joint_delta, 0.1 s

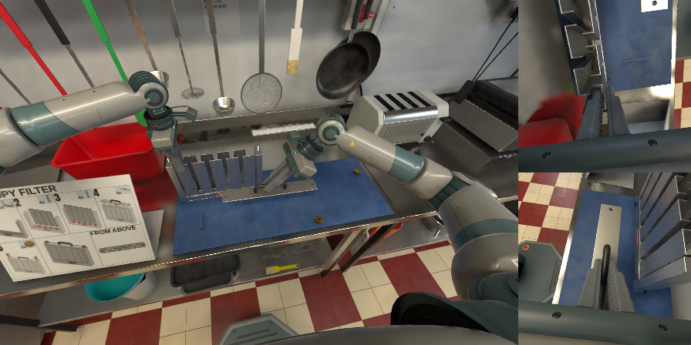R joints 46 47 -50 117 -94 74 -33, 526 -126 176, 1 62 -79, 100 -2 0, 11. L joints 85 31 -87 96 86 -91 -26, 633 143 212, 0 0 -100, -100 0 0, 8. Torso joints 871. Base. Head -12 49. Camera 134 -16 708, 64 -13 -75, -20 -98 0

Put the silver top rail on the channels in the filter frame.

R578469509519532556576489 L528510525511530481526538 T503 E501500
